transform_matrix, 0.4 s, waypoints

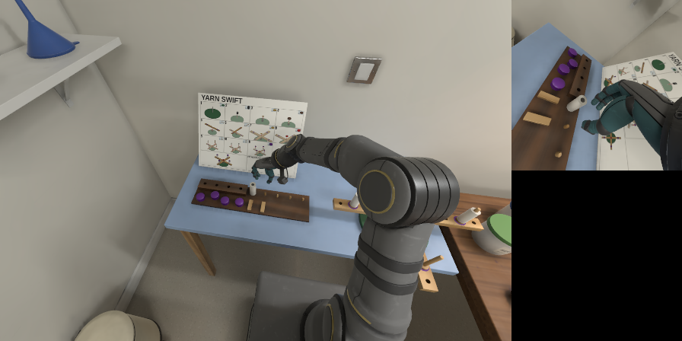R 469 221 101, 0 -1 -100, 37 93 -1, 32, tips 13 17 104, 18 62 105, 4 62 105. Base. Camera 16 172 682, 64 11 -76, 17 -99 0
matrix: -0.929 0.371 -0.003 0.469 0.371 0.929 -0.006 0.221 0.001 -0.007 -1.000 0.101; gripper: 0.032; thumb: 0.013 0.017 0.104; index: 0.018 0.062 0.105; middle: 0.004 0.062 0.105
base: 0.000 0.000 0.000

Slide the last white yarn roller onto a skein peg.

matrix: -0.936 0.352 -0.004 0.461 0.352 0.936 0.002 0.256 0.005 0.000 -1.000 0.093
